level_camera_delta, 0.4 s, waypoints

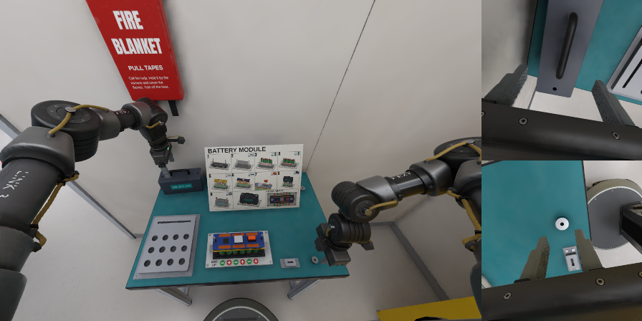R 278 643 190, 0 100 0, 5 0 -100, 36. L -324 565 528, 0 100 1, 12 1 -99, 90. Base. Head -2 45. Camera 707, 0 70 71, 100 0 0

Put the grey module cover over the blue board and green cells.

R500509500500501500500 L499500501500500500500 B500500500
